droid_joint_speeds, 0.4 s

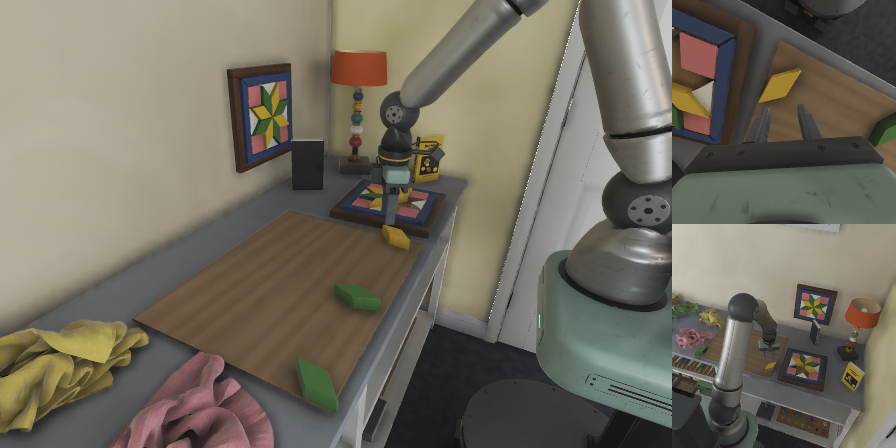R joints 7 21 6 120 -4 39 -28, 467 -15 82, 1 0 -100, -49 87 0, 39. Torso joints 323. Base. Camera 246 720 446, 38 -80 -46, -90 -44 3

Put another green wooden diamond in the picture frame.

[-0.54, -0.02, 0.02, 0.03, -0.02, 0.00, 0.86, 0.65, 0.000, 0.000, 0.000, 0.000]
